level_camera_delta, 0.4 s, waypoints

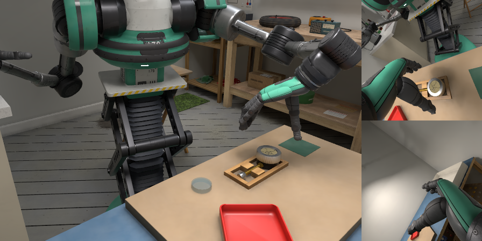R -361 149 616, 92 -10 -37, -37 -4 -93, 96, tips 15 -12 123, 21 106 124, 4 106 125, -13 107 122, -28 104 102. L 212 307 633, -4 100 -6, 86 1 -51, 96, tips 15 12 123, 21 -106 124, 4 -106 125, -13 -107 122, -28 -104 102. Base. Camera 1248, 0 41 91, 100 -1 0

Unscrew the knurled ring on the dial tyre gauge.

R500500500500500500500 L501511500506556494500t500500500i500500500m500500500r500500500 B500500500
